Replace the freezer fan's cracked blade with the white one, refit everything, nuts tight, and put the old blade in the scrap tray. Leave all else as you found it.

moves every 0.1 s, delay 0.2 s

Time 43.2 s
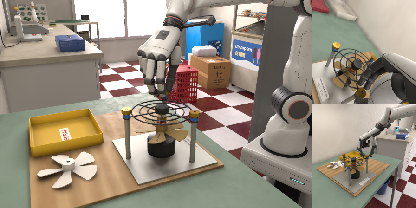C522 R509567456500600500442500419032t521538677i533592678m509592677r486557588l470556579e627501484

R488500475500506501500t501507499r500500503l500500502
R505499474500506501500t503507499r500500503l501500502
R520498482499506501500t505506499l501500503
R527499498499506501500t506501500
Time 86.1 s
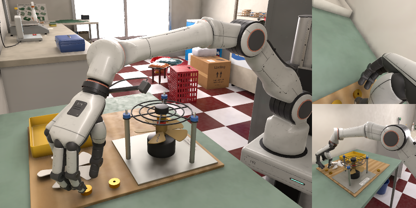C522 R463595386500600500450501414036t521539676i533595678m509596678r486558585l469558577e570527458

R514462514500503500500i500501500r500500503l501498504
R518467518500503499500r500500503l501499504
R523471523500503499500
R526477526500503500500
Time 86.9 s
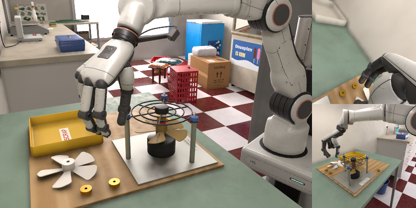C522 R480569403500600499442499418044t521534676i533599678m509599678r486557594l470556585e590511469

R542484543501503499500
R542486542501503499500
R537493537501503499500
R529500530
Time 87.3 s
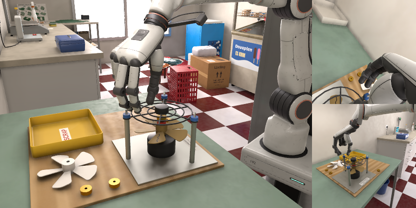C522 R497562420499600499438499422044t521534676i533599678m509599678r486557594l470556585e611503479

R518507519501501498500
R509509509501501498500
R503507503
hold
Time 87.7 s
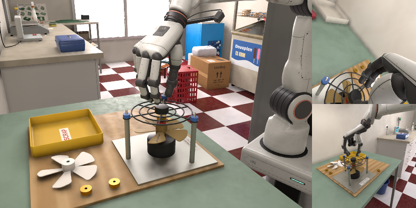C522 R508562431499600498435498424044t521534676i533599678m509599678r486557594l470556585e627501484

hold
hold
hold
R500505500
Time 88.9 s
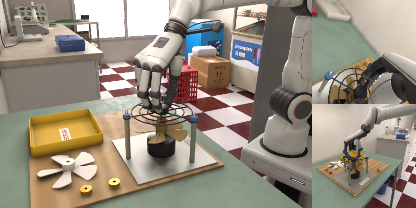C522 R508569431501600499435500424035t521538676i533595678m509595678r486557594l470556585e627501484

R500500501501500500500t501514497i499494499m500493497r500500498l500500498
Rt503530491i498488496m499486494r500500496l500500496
R501499500t503530490i498487495m499485494r500500496l501501496
R501496500t502525492i498488496m500486495r500500496l501501496
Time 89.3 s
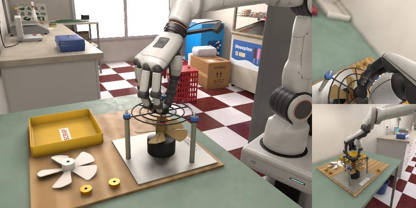C522 R508569432500600500435501424031t521541676i534592678m509593678r486557593l470556583e627501484

R500492500t503527492i498487497m500485495r500500496l501501497
R500485500t502524493i498488497m500486496r500500496l501501497
R501481500t502522494i499489497m499487496r500501496l500501497
R501481501r500501496l500501497
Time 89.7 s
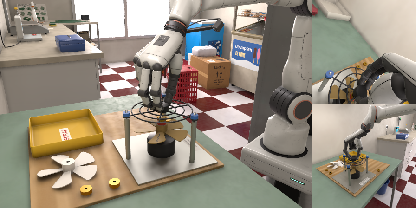C522 R508567432501600500435501424029t522542676i533592678m509592678r486557587l470557578e627501484

R501486500r500501496l500501497
hold
R500498500r499501497l500501497
Rt501521494i498491498m500488496r499502498
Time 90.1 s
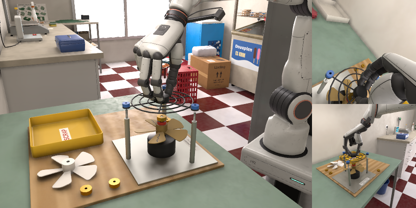C522 R509561432500600500435500424029t522541676i534591678m508592678r486558582l470559575e627501484

Rt501520495m500489496r499502498
R500498501t501519495r500502499
R499496504t501518495i499492497m500490496
R497493509t501517495
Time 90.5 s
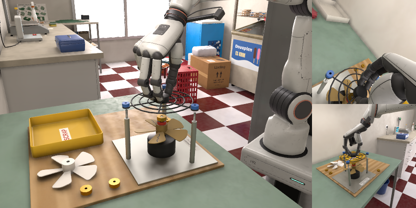C522 R508561432501600500435501424029t522541676i534592678m508592678r486560580l469559572e627501484

R493493518t501516496i499493498m501491497
R488494528t501517495
R483495538t501519495i498492498m500490496
R479496546
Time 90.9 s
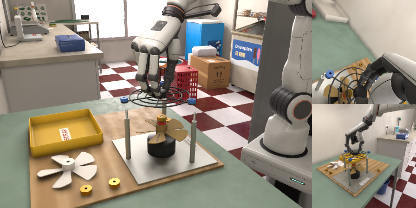C522 R506559437500600500435500424030t522541676i534592678m509592678r486561580l469559572e626501484

R478497549500501501500t500518495
R478498550
R481498543
R483499537
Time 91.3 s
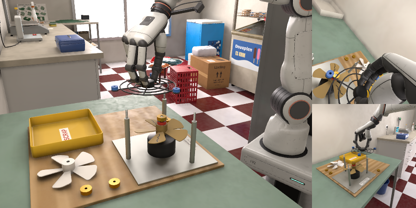C522 R497557457499600499435499424030t522541676i534592678m509592678r486561580l469559572e620501484

R486502531
R488506528
R490511524
R491515522501500501500
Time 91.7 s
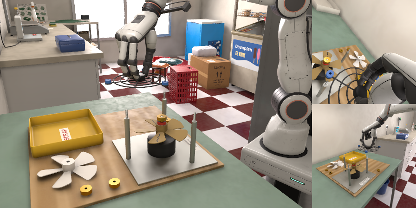C522 R490558473500600499435499424030t521541676i534592678m509592678r486561580l469559572e611502486

R492521519
R493526517
R494530513
R495534512
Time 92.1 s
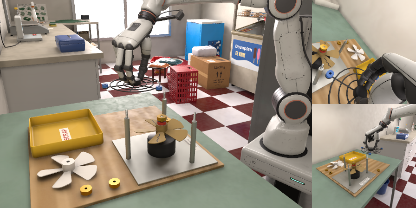C522 R486566482499600500435499424030t521541676i534592678m509592678r486561580l469559572e607504488

R497539509
R498543507
R499542504
R500540502
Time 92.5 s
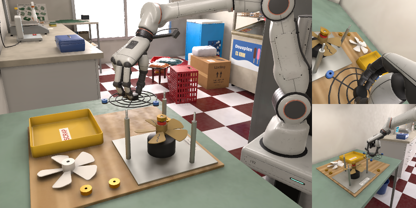C522 R484582487499600500435499424030t521541676i534592678m509592678r486561580l469559572e603505490

R501530501
R501521500
R501512500
R501509500501499501500t500514496i499494498m500492497
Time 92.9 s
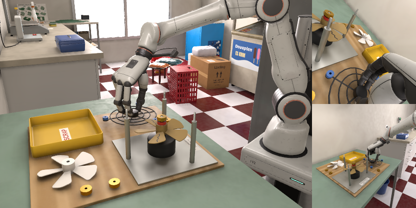C522 R484598488499600500435499424030t521541676i534592678m509592678r486561580l469559572e599506491

R501504500t500505499i500498499m500497499
Rt500499500i500501500m500501500
Rt500499500i500501500m500501500
Rt500499500i500502500m500502500
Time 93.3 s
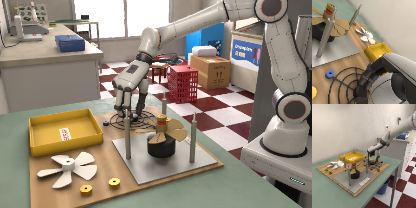C522 R484602488498600501436499423031t521540677i534592677m509593678r486561580l469559572e598506491

Rt500498500i500503500m500502500
Rt500496500i500504500m500504500
Rt500497500i500502500m500503500
Rr500498506l500499502
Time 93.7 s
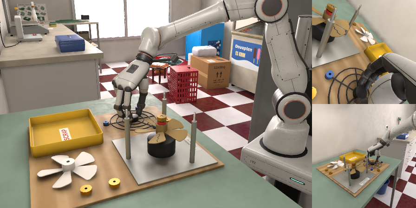C522 R484602488498600501436499423036t521538677i534595678m509595679r486561580l469559572e598506491

R501500499r500498505l501497508
Rm500500499r500496506l500498505
Ri500501500r500499507l501497505
Rr500499506l501498504
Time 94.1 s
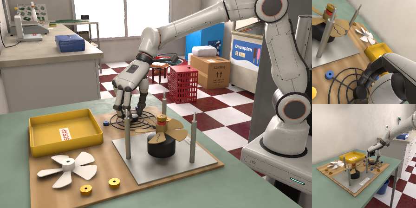C522 R484602488498600501436499423041t521536677i534597678m509598679r486559585l469557577e598506491

Rr500501505l501498504
Rr500500503
R501496499t500497500i500503500m500503500r500500502l500500502
R501490499
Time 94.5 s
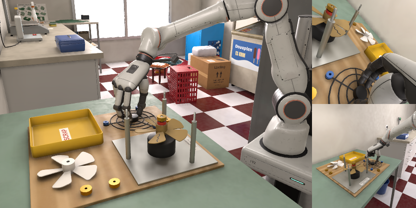C522 R484602488498600501436499423041t521536677i534598678m509598678r486557592l470554582e598506491

R501479499t500505500i500496500m500496500l500501502
R501467499500501500500t500506500i500496500m500496500
R503459495i500496500m500496500
R505457491500502500500t500503500i500496500m500496500
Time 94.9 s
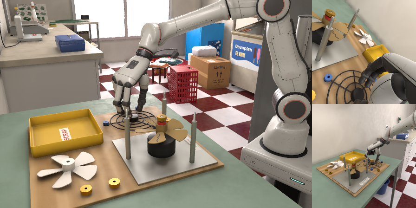C522 R484596487498600501436499423040t521536677i534597678m509597678r486557593l469555584e599506491

R508460485t501508498i499497499m500496499r500500499l501500499
R510465480499502499500t500501500i500499500m500499500r500500501l501500500
R512469474499503499500t500504499i500499500m500498500r499500500
R514473469500503499500t501512497i499494499m500494498r499500497l500501497
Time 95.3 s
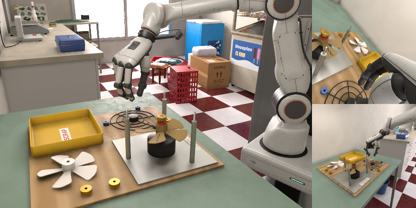C522 R486578483498600501434499425028t522544676i533593677m509593677r486557593l470555584e606504489

R517477463500503500500t500498500i500501500m500501500r500500501l500501500
R521480457500503500500i500501501m500502501r500500501l500500501
R523482453499503500500t499491502
R524482450499503499500
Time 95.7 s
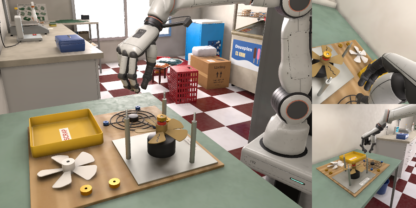C522 R493566465499600501429500429027t522544675i533592677m509592677r486557593l470556584e618501485

R523484450499503499500
R521488454499502500500
R519496461499502500500
R516504467499502499500
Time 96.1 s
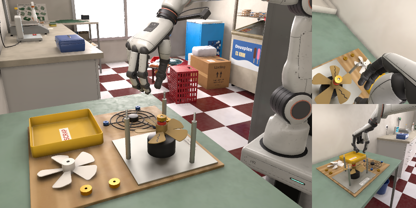C522 R502560447500600501426500432030t521541676i533592678m509593678r486557594l469556585e625501484

R512513476499502499500
R508522483499502500500
R505524489499502500500
R503520495
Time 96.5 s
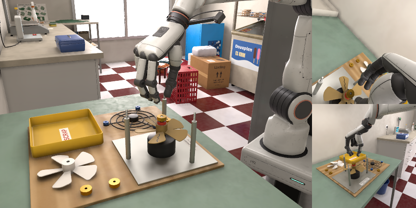C522 R508564433500600501424501435030t521541676i533592678m509593678r486557594l469556585e629501484

R501511499500501500500
R500504501
hold
hold
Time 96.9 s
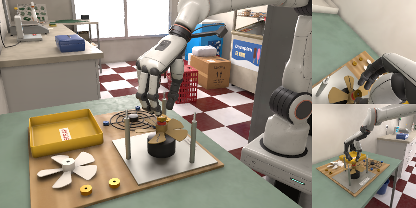C522 R509571431501600501423501436030t521541676i533592678m509593678r486557594l469556585e630501485

hold
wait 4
R500506501
R500512501
R500514500
